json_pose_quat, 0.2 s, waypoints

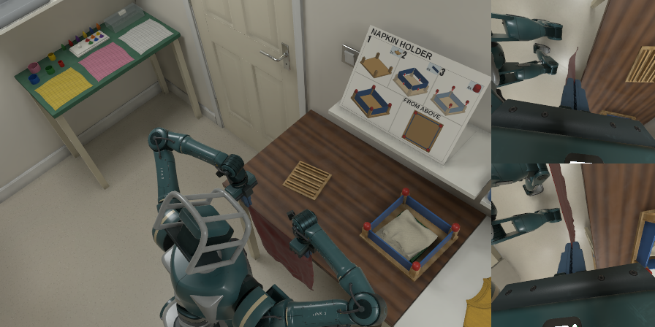R 308 -157 976, 1 0 -100, 100 0 1, 2. L 307 140 978, 1 -14 -99, 100 0 1, 2. Base. Camera -168 -658 2369, 33 53 -78, 73 -67 -14
{"right": {"position": [0.308, -0.157, 0.976], "rotation": [0.003, 0.708, 0.706, 0.003], "gripper": 0.002}, "left": {"position": [0.307, 0.140, 0.978], "rotation": [0.054, 0.705, 0.706, -0.045], "gripper": 0.002}, "base": [0.000, 0.000, 0.000]}

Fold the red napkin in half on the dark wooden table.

{"right": {"position": [0.326, -0.158, 0.948], "rotation": [0.009, 0.708, 0.706, 0.022], "gripper": 0.000}, "left": {"position": [0.325, 0.140, 0.950], "rotation": [0.052, 0.705, 0.706, -0.047], "gripper": 0.005}}
